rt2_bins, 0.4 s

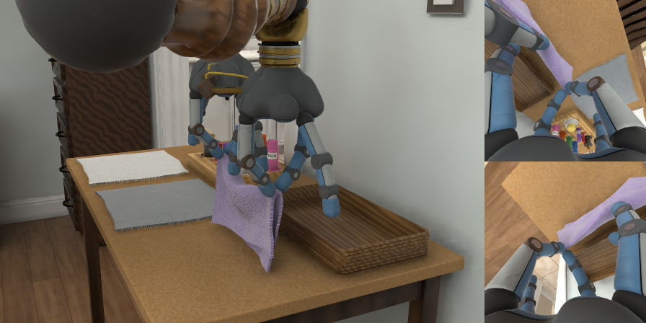R 532 -288 151, -1 0 -100, 98 18 -1, 1, tips 0 -15 176, 116 0 177, 0 6 173, -116 0 176. L 531 -80 157, 0 0 -100, -98 -18 0, 2, tips 0 13 175, 116 0 177, 0 -9 174, -116 0 177. Base. Camera 162 -975 408, 40 88 -27, 91 -41 0

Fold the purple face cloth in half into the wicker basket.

0 117 126 122 128 128 128 254 128 128 128 128 128 128 128 128 128 128 128 128 116 126 128 128 128 128 255 128 128 128 128 128 128 128 128 128 128 128 128 128 128 128
